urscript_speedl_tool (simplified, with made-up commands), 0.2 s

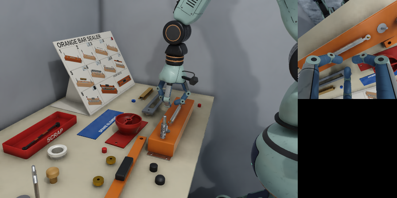R 98 346 792, 1 100 0, -98 1 -19, 25, tips 0 -21 132, 18 10 133, -18 10 133. Base. Camera 437, 3 38 92, 100 -7 0

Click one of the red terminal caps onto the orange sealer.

speedl(in_tool([0.000, 0.000, 0.000, 0.00, 0.00, 0.00]), a=5)
rq_move(142)
set_thumb([0.000, -0.121, 0.062])
set_index([0.108, 0.065, 0.061])
set_middle([-0.113, 0.063, 0.061])
set_base([0.000, 0.000, 0.00])
